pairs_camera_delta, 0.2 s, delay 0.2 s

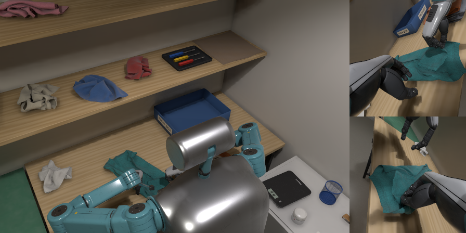R -10 332 1564, -3 77 64, -99 -12 10, 0, tips 14 42 124, 21 47 125, 4 50 126. L -167 330 1453, -3 76 64, 0 64 -77, 33, tips 15 -23 125, 21 -71 125, 4 -71 125. Base. Camera 1311, 4 -76 -65

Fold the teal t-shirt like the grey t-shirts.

R: position x=+3 y=+12 z=+11 rotation rx=+0.5 ry=-1.3 rz=-0.8 thumb thumb_x=+5 thumb_y=+34 thumb_z=-19 index index_x=-2 index_y=-21 index_z=-11 middle middle_x=+1 middle_y=-13 middle_z=-7 | L: position x=+3 y=+5 z=+5 rotation rx=+0.4 ry=-0.5 rz=-0.1 grip=+1 thumb thumb_x=+0 thumb_y=+1 thumb_z=+0 index index_x=+0 index_y=+0 index_z=+0 middle middle_x=+0 middle_y=+1 middle_z=-1
